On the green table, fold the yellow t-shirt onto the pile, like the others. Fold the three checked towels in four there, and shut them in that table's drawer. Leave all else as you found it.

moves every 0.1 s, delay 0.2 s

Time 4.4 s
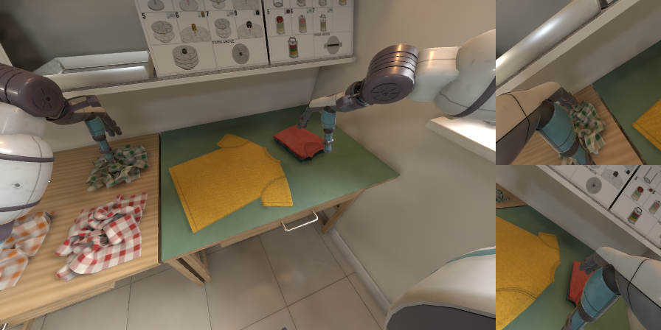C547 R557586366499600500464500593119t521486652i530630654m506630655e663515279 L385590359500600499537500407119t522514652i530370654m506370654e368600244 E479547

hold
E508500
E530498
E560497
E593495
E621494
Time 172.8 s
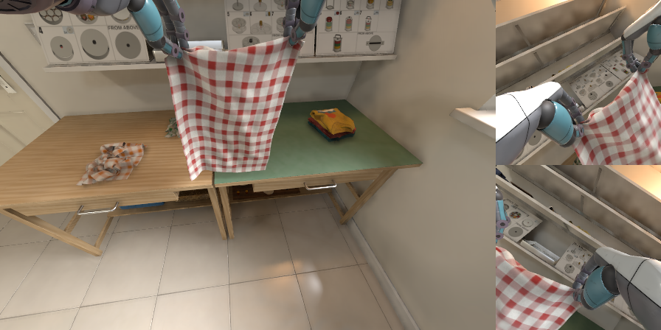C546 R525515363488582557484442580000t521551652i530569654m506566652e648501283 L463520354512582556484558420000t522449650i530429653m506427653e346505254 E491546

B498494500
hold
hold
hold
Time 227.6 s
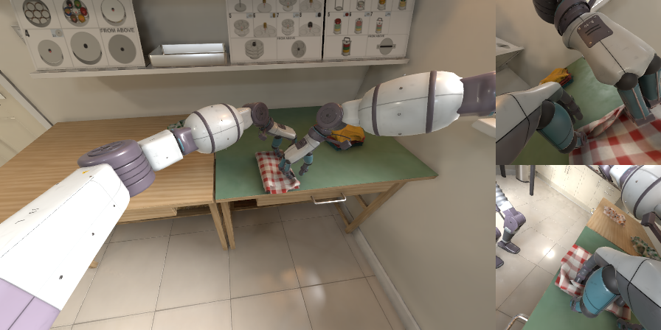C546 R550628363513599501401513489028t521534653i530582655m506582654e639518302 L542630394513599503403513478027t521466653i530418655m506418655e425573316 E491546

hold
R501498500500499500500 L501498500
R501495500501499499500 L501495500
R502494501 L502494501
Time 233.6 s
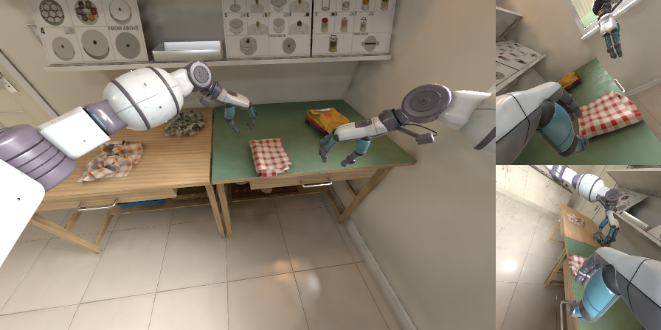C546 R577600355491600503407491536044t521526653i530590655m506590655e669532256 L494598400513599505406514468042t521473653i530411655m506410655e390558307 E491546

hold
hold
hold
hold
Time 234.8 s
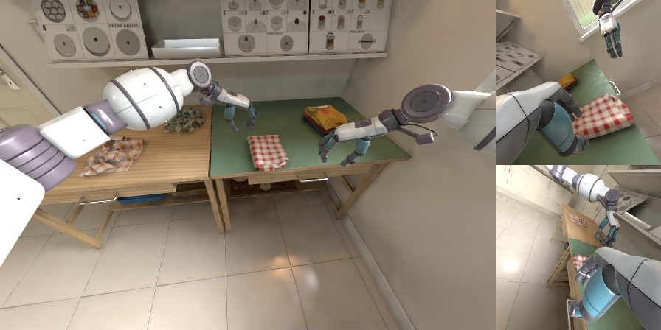C546 R577601354492600503407491536044t521526653i530590655m506590655e669532255 L494599400513599505406514468042t521473653i530411655m506410655e391557306 E491546

R501506504502503502500
R502509505503504503500
R502511505504505504500e501505493
R502513506505506505500e502506491
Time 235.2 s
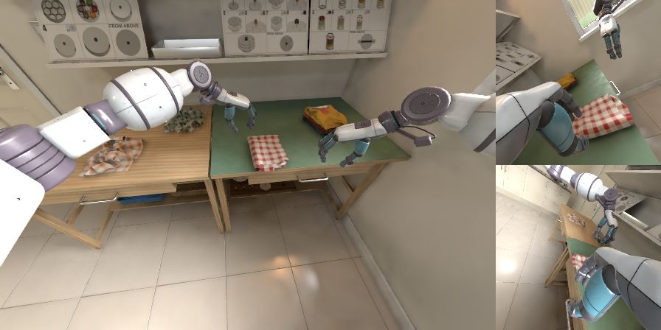C546 R577602355490599504408489538044t521526653i530590655m506590655e669533254 L494599400513599505406514468042t521473653i530411655m506410655e391557306 E491546

R503515508506508506500e503508490
R504517509506509506500e503509489
R504518509507510506500e504511489
R504521508508511507500
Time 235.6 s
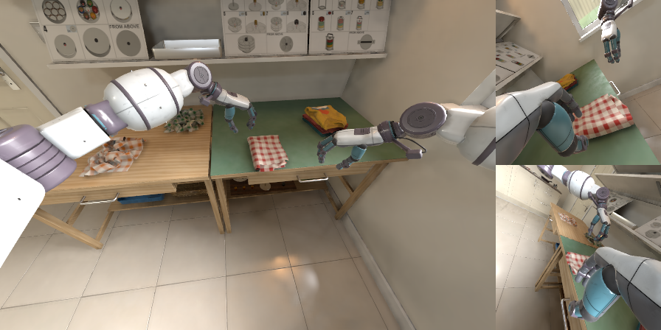C546 R578608359484598512413480546044t521526653i530590655m506591655e670536251 L494599400513599505406514468042t521473653i530411655m506410655e391558306 E491546

R505521508509511508500
R505521507509512508500e503516487
R505522506510513508500e502514489
R505522505510513508500e501511492
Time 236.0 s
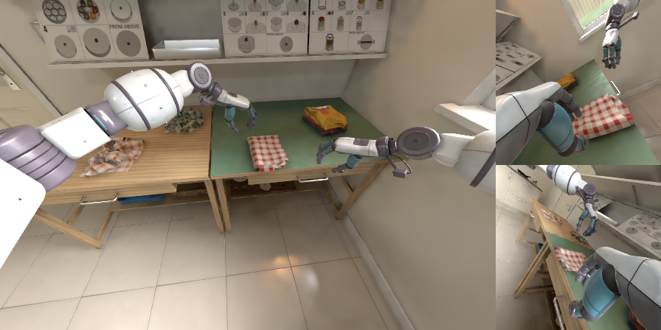C546 R580617363477594525424467556044t521526653i530590655m506591655e672540247 L494599400513599505406514468042t521473653i530411655m506410655e391558306 E491546

R505521504510514508500e500505496
R505522501509514507500e499496506
R502523499511515509500e500535485 Le500498499
R501522496510514509500e500547479
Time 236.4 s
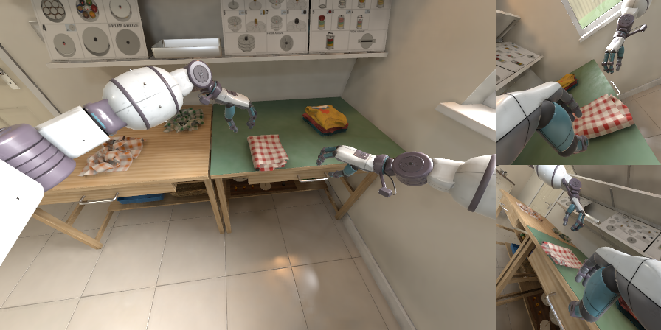C546 R583624366475588541439453564044t521526653i530590655m506591655e672543243 L494598400513599505406514468042t521473653i530411655m506410655e391557306 E491546

R500524497511516509500e499556478
R495529495513519511500e497557484
R492533492513521512500e494557490
R490534490513521511500e493554493
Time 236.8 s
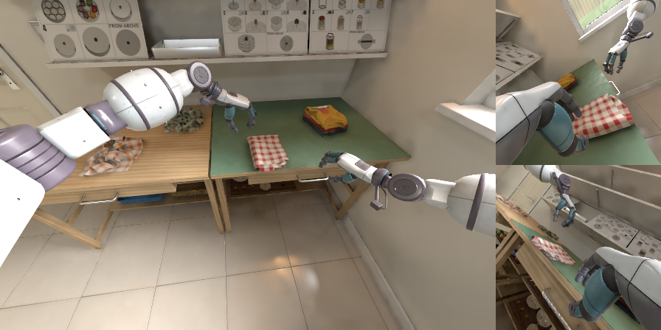C546 R586630366475581553451443566044t521526653i530590655m506591655e673547240 L494599400513599505406514468042t521473653i530411655m506410655e391557306 E491546

R490532488513520510500e492548498
R491529485511518508500e492540501
R494521485508514506500e493529502
R497512489505509504500e496517501
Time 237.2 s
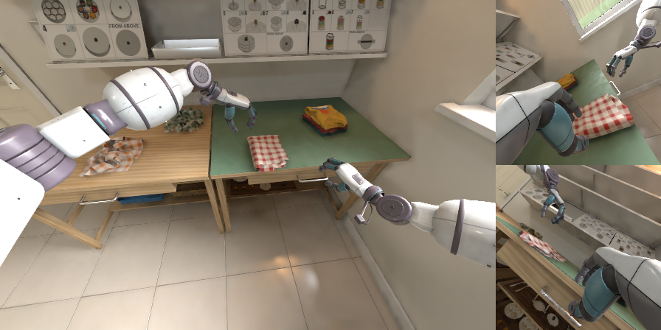C546 R586638364479571567471430565044t521526653i530590655m506591655e671561237 L494598400513599505406514468042t521473653i530411655m506410655e391557306 E491546

R499509491503507502500e497511502
R499507492502506502500e497509502
R499505494502504501500e498507500
R499504496501503501500e498505501
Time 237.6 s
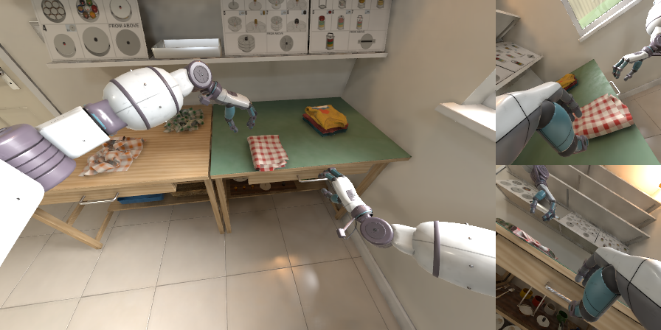C546 R584644359486563576487423562044t521526653i530590655m506591655e669570238 L494598400513599505406514468042t521473653i530411655m506410655e391557306 E491546

R500502498
hold
R500501499
hold
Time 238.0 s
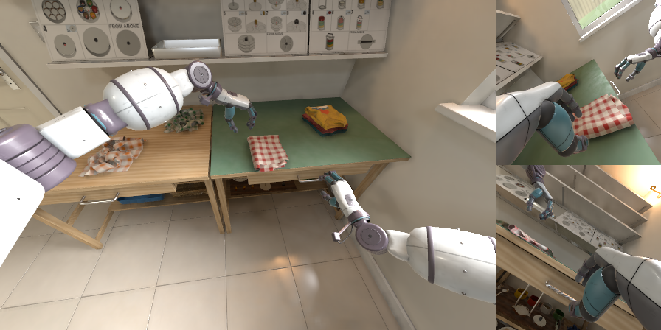C546 R584646358488562578491421561044t521526653i530590655m506591655e668572239 L494599400513599505406514468042t521473653i530411655m506410655e391557306 E491546

hold
R500503503503501500500t500501500m500499500
R499507507506501501500t500502500i500498500m500498500
R499509509507501501500t500504500i500497500
R499509510508501501500t500501500i500498500
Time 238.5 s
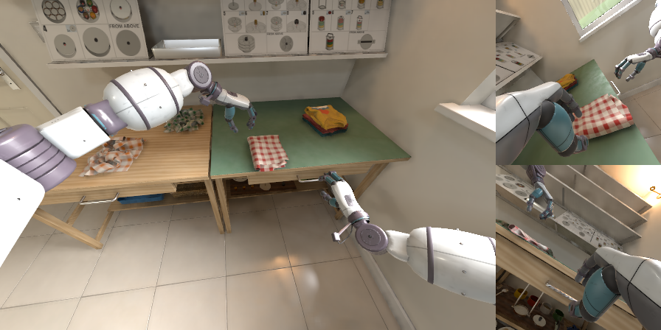C546 R584646358489561579491420560044t521526653i530590655m506591655e668574239 L494599400513599505406514468042t521473653i530411655m506410655e391557306 E491546

R498510510508501501500t500502500i500498500m500499500
R498511512507501501500t500506499i500495499m500497499
R498510514505501501500t500502500i500498500m500497500
R498510515504500500500t500503500i500497500
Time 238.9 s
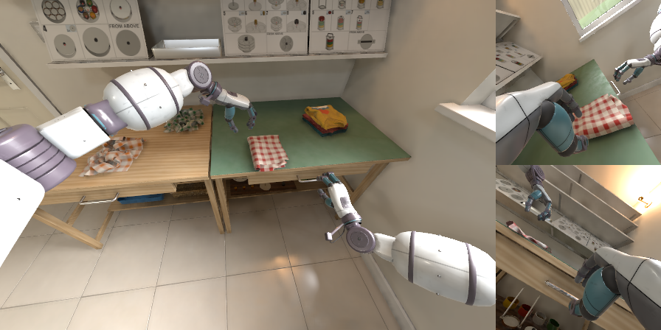C546 R583650363489551585493414551039t522528653i530588655m506589655e664586237 L494599400513599505406514468042t521473653i530411655m506410655e391557306 E491546

R498509515503500500500t500499500i500500501
R498509514502500500500t500502500i500498500m500497500
R498508513502500500500t500503500i500498500m500498500
R498506512t500500501
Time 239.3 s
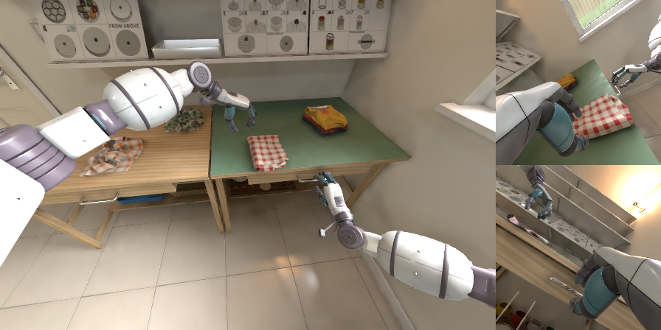C546 R582654369489545588494411545033t522532653i530584655m506586655e659595238 L494599400513599505406514468042t521473653i530411655m506410655e391557306 E491546

R499504511t500499500
R499504509t500504499i500496499m500498499
R499502505t500502500i500499500m500499500
Rt500504499i500497499
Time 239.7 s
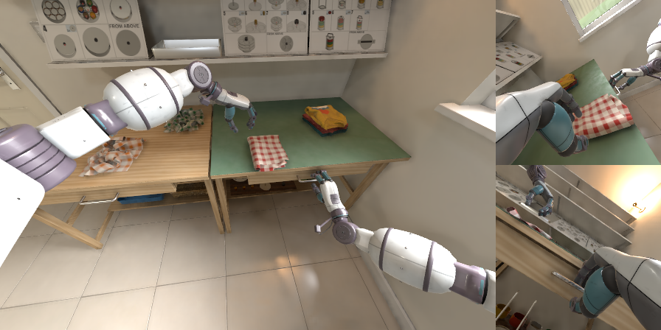C546 R581657375489544589494410543030t522532653i530582655m506584654e655601240 L494599400513599505406514468042t521473653i530411655m506410655e391557306 E491546

R500500500t500508499i500495499m500498500
Rt500499500i500501500m500499500
Rt500498501i500501501m500499500
Rt500497501i500502501
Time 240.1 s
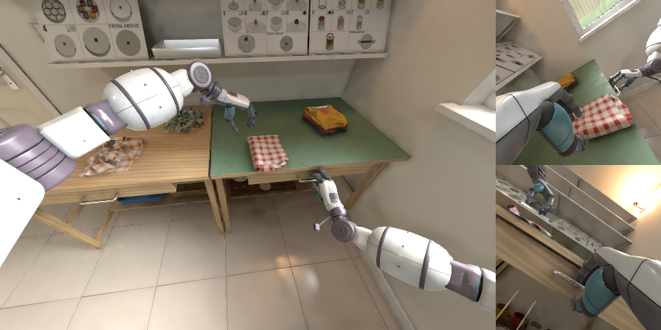C546 R581657376489544589494410543023t522537652i530579654m506583654e655602241 L494599400513599505406514468042t521473653i530411655m506410655e391557306 E491546

Rt500505499i500497499m500498499
Rt500502500i500498500m500497500
Rt500503500i500498500m500499500
Rt501510497i500494498m500498499
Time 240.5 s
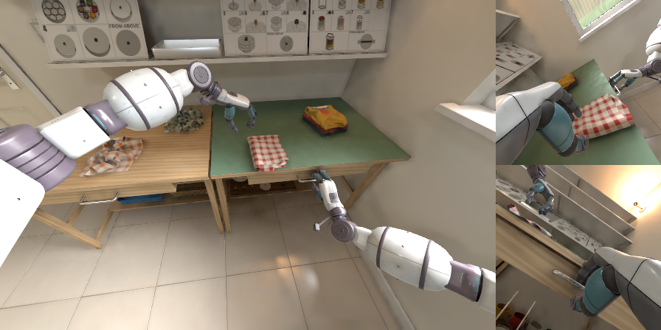C546 R581657376489544589494410543023t522537653i530579654m506581654e654602241 L494599400513599505406514468042t521473653i530411655m506410655e391557306 E491546

R500500500500501501500t500501500i500499500m500499500
Rt499502501i500497501m500496501
R500500500500500500500i500500502m500497501
Rt499501501i500496500m500496500
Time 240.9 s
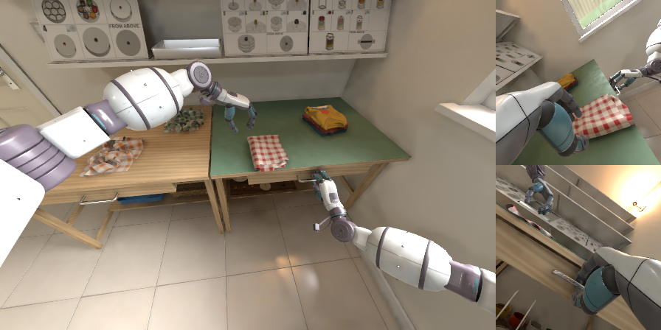C546 R581657376489544589495410543013t522543652i529575654m506579654e654602241 L494599400513599505406514468042t521473653i530411655m506410655e391557306 E491546

Rt500504500i500495500m500495500
Rt500505500i500494500m500495500
Rt500505500i500495500m500495500
Rt500505500i500494500m500495500
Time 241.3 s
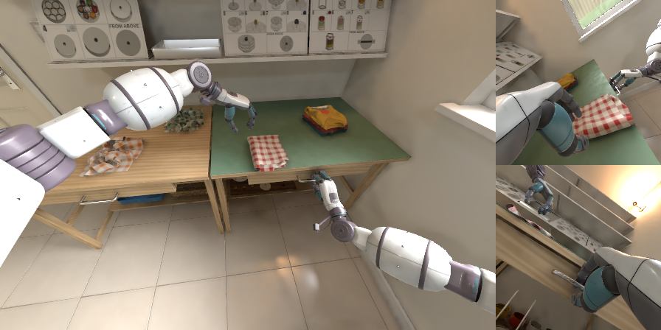C546 R581657376489544589495410543008t521544653i529572655m506573655e654602241 L494599400513599505406514468042t521473653i530411655m506410655e391557306 E491546

Rt500505500m500495500
Rt500504500i500499500m500495500
Rt500505498i500494498m500499499
Rt501512495i500488495m500498498
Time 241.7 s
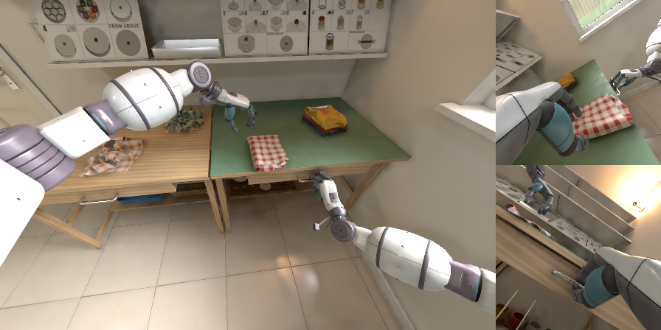C546 R581657376489544589495410543000t521550654i530568656m506567655e654602241 L494599400513599505406514468042t521473653i530411655m506410655e391557306 E491546

Rt503521490i499482492m500495496
Rt503525488i499479490m500493496
Ri499480491
R501500497t504523490
R501500494
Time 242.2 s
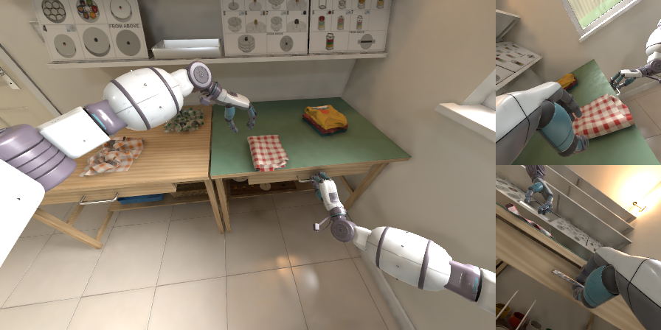C546 R581657376489544589495410544000t521554651i529566655m506564652e654602241 L494599400513599505406514468042t521473653i530411655m506410655e391557306 E491546

R500500492
R500500493
R500500493
R500500493
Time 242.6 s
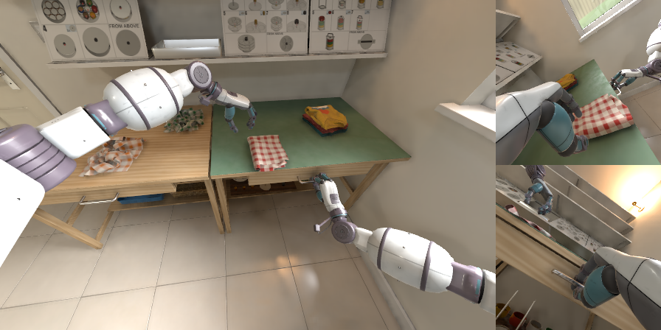C546 R581657375489544589495410544000t522555651i532565654m506563652e655602240 L494599400513599505406514468042t521473653i530411655m506410655e391557306 E491546

R500500493
R500500493
R500500492
R500500492e504494500
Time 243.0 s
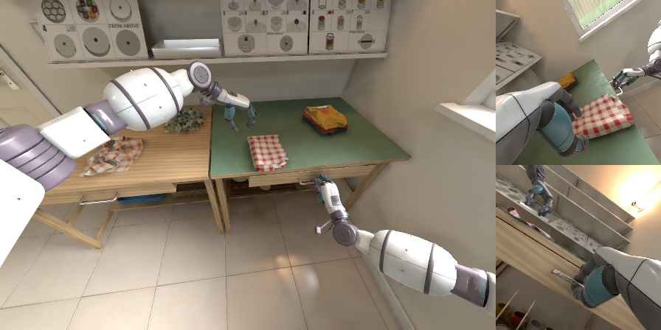C546 R582657372489544589495410544000t522555651i532565654m506563652e656601239 L494599400513599505406514468042t521473653i530411655m506410655e391557306 E491546

R500500493
R500500493
R499500494
R499500496
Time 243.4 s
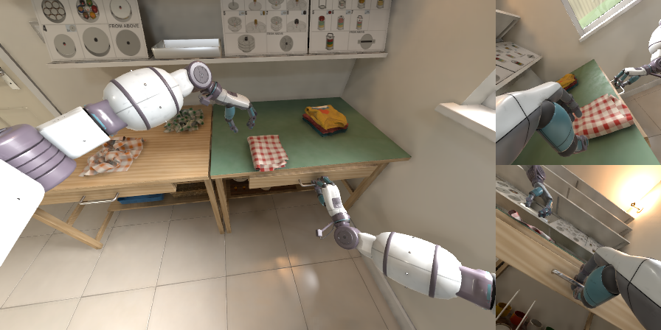C546 R582657370489544589495410544000t522555651i532565654m506562652e657599239 L494599400513599505406514468042t521473653i530411655m506410655e391557306 E491546

hold
hold
R500500493
R501500487
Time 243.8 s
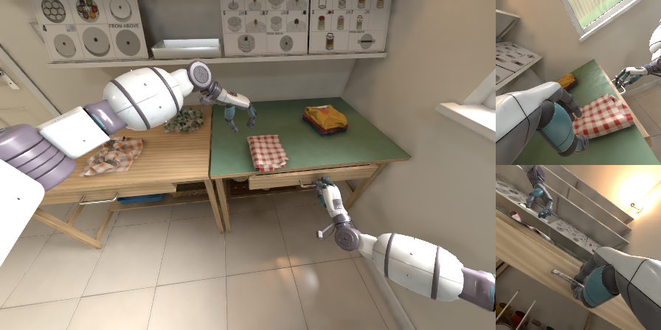C546 R582657369489544589495410544000t522555651i532565654m506562652e657598238 L494599400513599505406514468042t521473653i530411655m506410655e391557306 E491546

R501500484
R501500483
R501500482
R501500480
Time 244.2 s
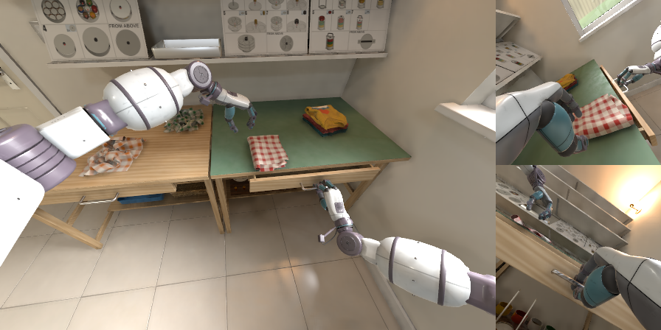C546 R583657364489544589495410544000t522555651i532565654m506562652e658597237 L494599400513599505406514468042t521473653i530411655m506410655e391557306 E491546

R501500479
R502500477
R502500476
R502500475
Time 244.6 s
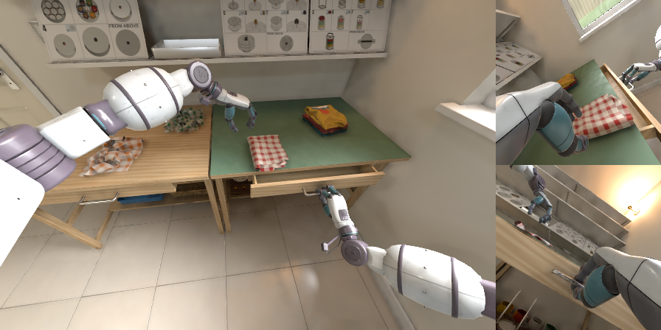C546 R584657356489544589495410544000t522555651i532565654m506562652e661593234 L494599400513599505406514468042t521473653i530411655m506410655e391557306 E491546

R502499475
R502499475e507486497
R502499475
R502499477
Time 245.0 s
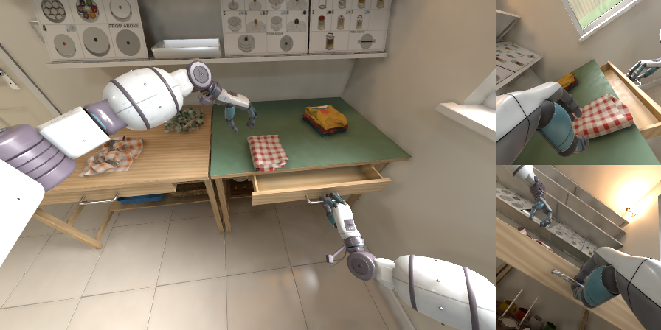C546 R585657346489544589495410544000t522555651i532565654m506562652e663589231 L494599400513599505406514468042t521473653i530411655m506410655e391557306 E491546

R501499478
R501499479
R501499481
R501499483
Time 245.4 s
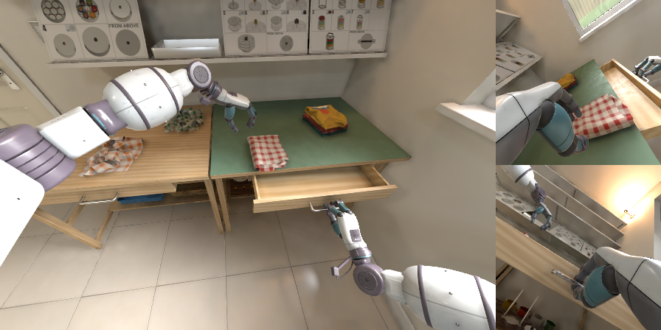C546 R586657338489544589495410544000t522554651i532565654m506562651e665584229 L494599400513599505406514468042t521473653i530411655m506410655e391557306 E491546

R501499484
R501499485t504523490
R500499491
R499499496
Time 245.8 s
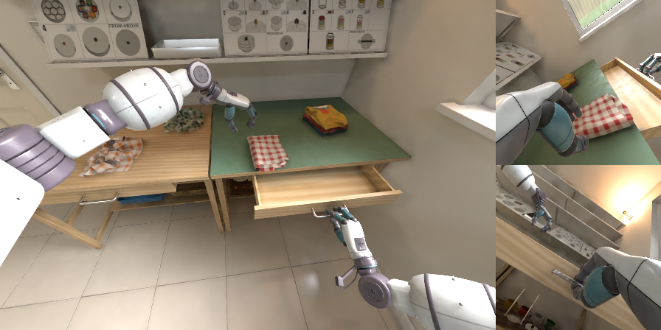C546 R587658330489544589495410544000t522555651i532565654m506562651e667581228 L494599400513599505406514468042t521473653i530411655m506410655e391557306 E491546

hold
hold
R500499497t505523489
R500499495
R500499493
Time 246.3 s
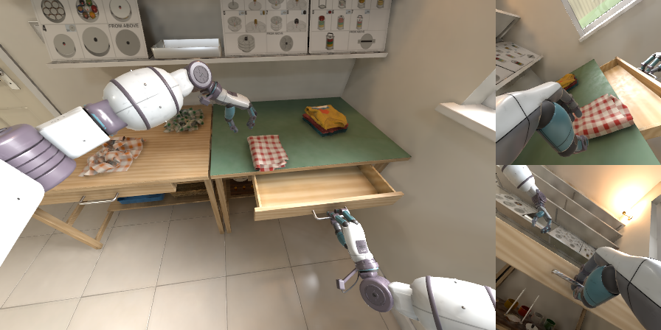C546 R587658329489544589495410544000t522555651i532565654m506562651e667581227 L494599400513599505406514468042t521473653i530411655m506410655e391557306 E491546

R500499492
R500499492
R500499493t503523490
R500499493
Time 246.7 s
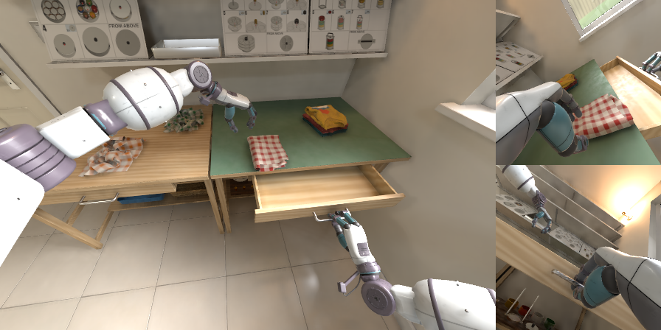C546 R587658327489544589495410544000t522555651i532565654m506562651e667580227 L494599400513599505406514468042t521473653i530411655m506410655e391557306 E491546

R500498493
R500498492
R500499492
R500499493
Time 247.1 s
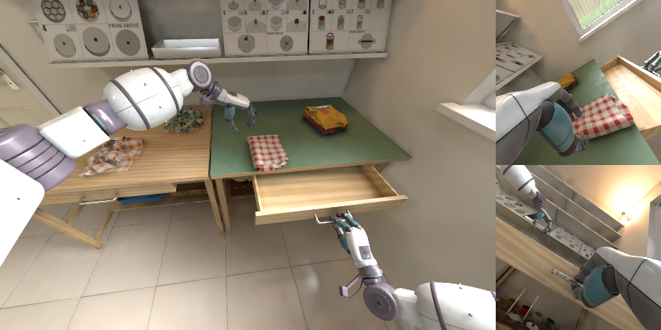C546 R588658324489544589495410544000t522555651i532565654m506562651e668579227 L494599400513599505406514468042t521473653i530411655m506410655e391557306 E491546

R500498493500499500500
R500498493
R500499493t504523489
R500499492
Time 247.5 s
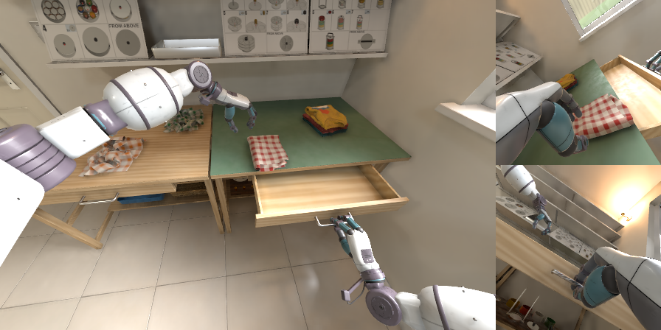C546 R588658322489544589495410544000t522554651i532565654m506562651e668578226 L494599400513599505406514468042t521473653i530411655m506410655e391557306 E491546

R500498492
R500498492
R500498493
R500498493t505524490
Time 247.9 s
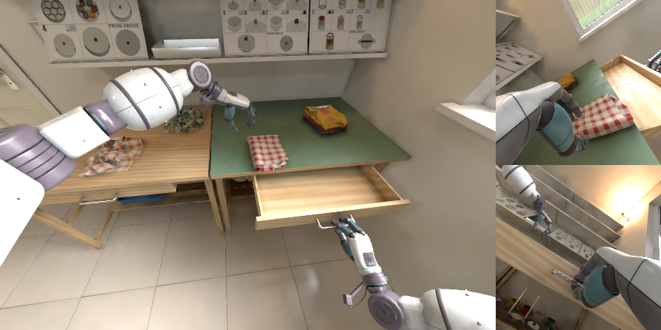C546 R588658319489544589495410544000t522555651i532565654m506562651e668577226 L494599400513599505406514468042t521473653i530411655m506410655e391557306 E491546

R500498492t505524489
R500498492
R500498492
R500498493
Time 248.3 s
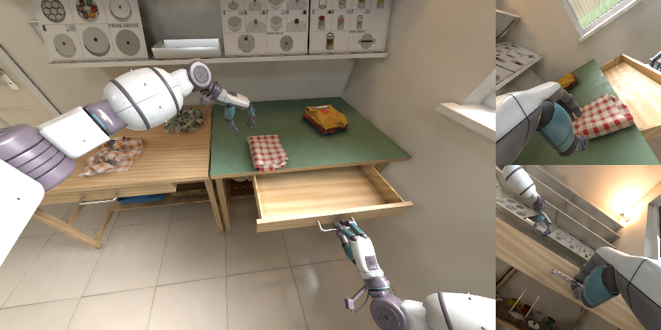C546 R588658317489544589495410544000t522555651i532565654m506562651e669576226 L494599400513599505406514468042t521473653i530411655m506410655e391557306 E491546

R500498493
R500498492t506524489
R500498492
R500498493
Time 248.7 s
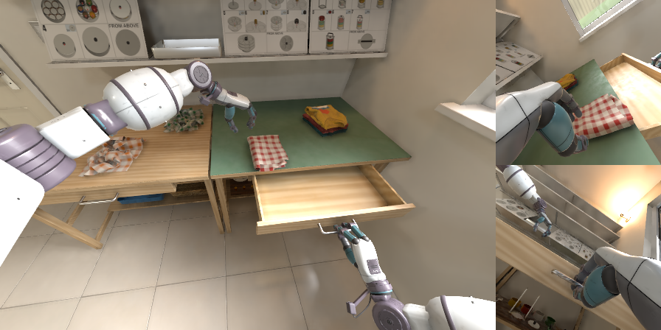C546 R589658314489544589495410544000t522555651i532565654m506562651e669575225 L494599400513599505406514468042t521473653i530411655m506410655e391557306 E491546

R500498493
R500498492
R500498492
R500498493
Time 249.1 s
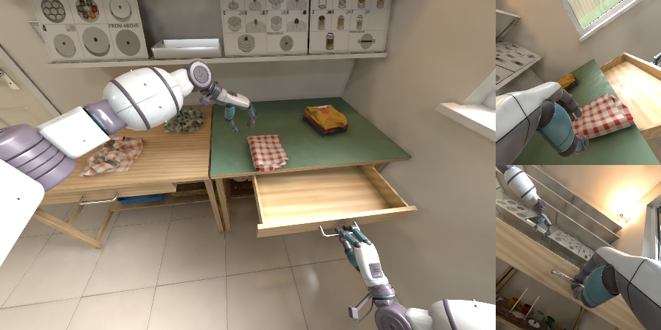C546 R589658312489544589494410544000t522555651i532565654m506562651e669574225 L494599400513599505406514468042t521473653i530411655m506410655e391557306 E491546

R500498493
R500498492t506525489
R500498492
R500498493
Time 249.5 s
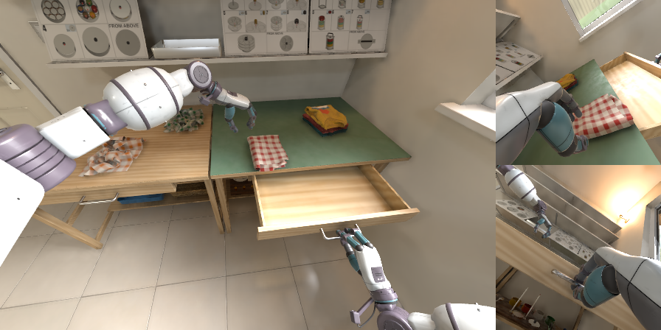C546 R589658309489544589494410544000t522555651i532565654m506562651e669574225 L494599400513599505406514468042t521473653i530411655m506410655e391557306 E491546

R500498493t507525488
R500498493i496480491
R500498492
R500498492
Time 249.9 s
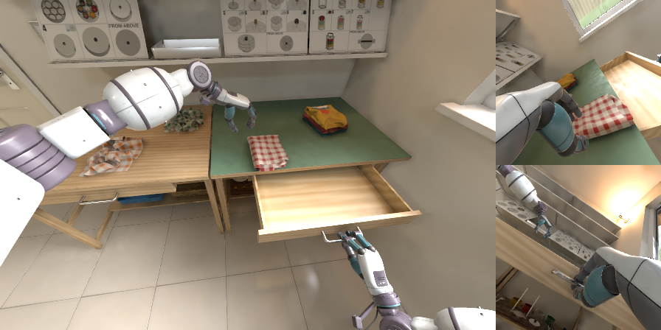C546 R590658307489544589494410544000t523555652i532565655m506562651e670573224 L494599400513599505406514468042t521473653i530411655m506410655e391557306 E491546

R500498492
R499498492i495479491
R499497492
R500497493
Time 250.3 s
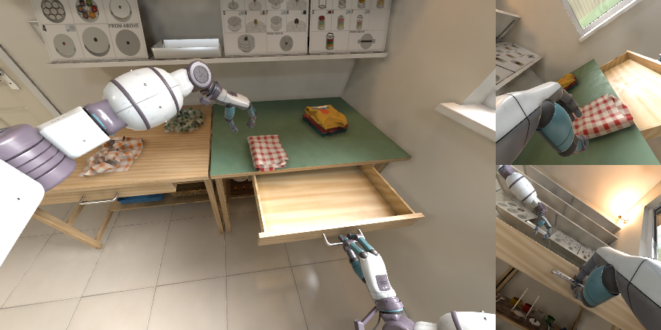C546 R590658304489544589494410544000t523555651i534565655m506562651e670573224 L494599400513599505406514468042t521473653i530411655m506410655e391557306 E491546

R500498493
R500498493i497480491
R500498492
R500498492t507526488i496479491
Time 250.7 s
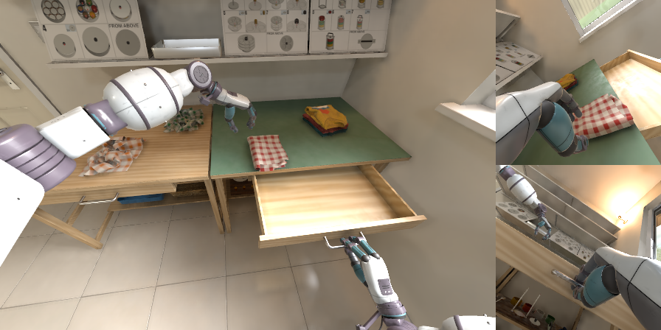C546 R590658302489544589495410544000t523554652i532565655m506562651e670572223 L494599400513599505406514468042t521473653i530411655m506410655e391557306 E491546

R499498492i493478490
R499498494i494478490
Ri498480491
Rt509526488m501497499
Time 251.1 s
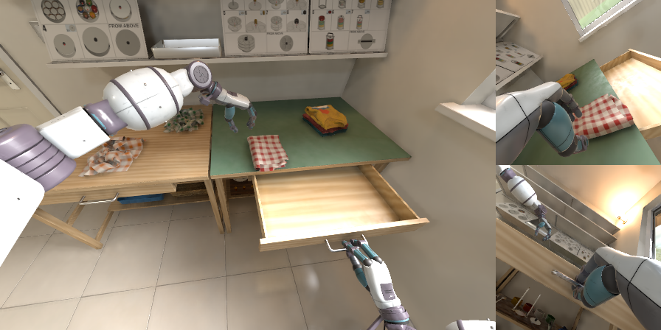C546 R590658299489544589494410544000t522554652i531566655m506561651e670572223 L494599400513599505406514468042t521473653i530411655m506410655e391557306 E491546

hold
Rt504524490
R500500500i503480492
Rt504524489
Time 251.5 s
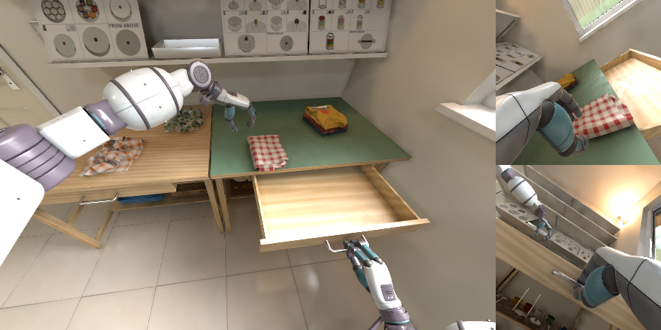C546 R590658299489544589494410544000t521554652i526566655m507561651e670572223 L494599400513599505406514468042t521473653i530411655m506410655e391557306 E491546

hold
Rt504524489i502479491
R500500500
Rt507525488
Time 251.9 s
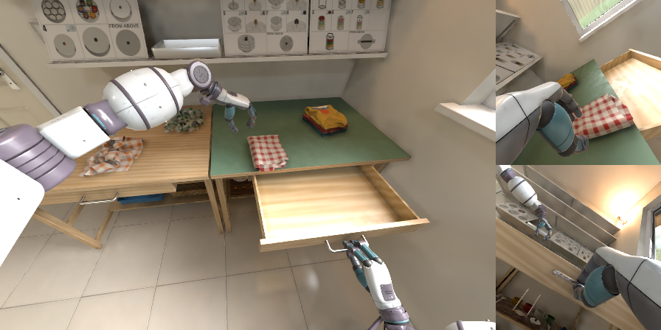C546 R590658299489544589494410544000t521554652i528566655m507562652e670572223 L494598400513599505406514468042t521473653i530411655m506410655e391557306 E491546

Rt507525489i493478490
hold
hold
Rt507524489i497480491
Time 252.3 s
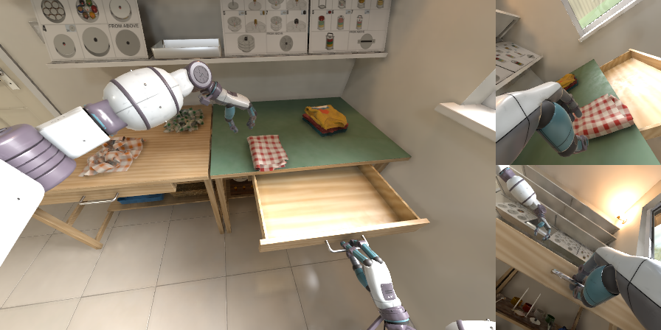C546 R590658299489544589495410544000t523555651i534565655m507561651e670572223 L494599400513599505406514468042t521473653i530411655m506410655e391557306 E491546

Rt507523489i499481492m500498499
Rt506523488i497481491m499498499
R498499498t501511495i494490496m499499500
R498498497t496498500i495503501m500501501
